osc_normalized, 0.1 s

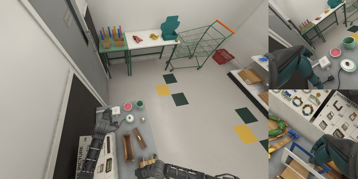R 11 -29 136, -6 6 -100, -12 99 7, 16, tips 15 31 124, 21 62 125, 4 62 125, -12 63 122. L 437 144 302, 0 0 -100, -100 0 0, 96, tips 15 12 123, 21 -106 124, 4 -106 125, -13 -107 122. Base. Camera 226 -13 1065, 50 -9 -86, -19 -98 0

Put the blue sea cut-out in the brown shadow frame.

[0.000, 0.000, 0.000, 0.000, 0.000, 0.000, 0.83, 0.000, 0.012, 0.000, 0.000, -0.016, 0.000, 0.000, -0.013, 0.000, 0.000, -0.016, 0.000, 0.000, 0.000, 0.000, 0.000, 0.000, 0.000, -1.00, 0.000, 0.000, 0.000, 0.000, 0.000, 0.000, 0.000, 0.000, 0.000, 0.000, 0.000, 0.000, 0.000, 0.000, 0.000]
